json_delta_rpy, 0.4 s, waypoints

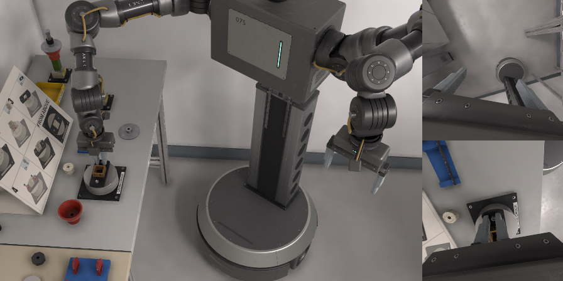R 548 -316 73, 0 1 -100, -55 83 0, 14. L 416 447 463, 0 0 -100, 0 -100 0, 110. Camera 1185 620 1413, -52 -39 -76, -60 80 0

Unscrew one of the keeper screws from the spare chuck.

{"right": {"position": {"x": 2.6, "y": 9.4, "z": 0.3}, "rotation": {"roll": -0.2, "pitch": -0.1, "yaw": -0.2}}, "left": {"position": {"x": -0.1, "y": -2.6, "z": 1.0}, "rotation": {"roll": 0.1, "pitch": 0.0, "yaw": 0.0}}}
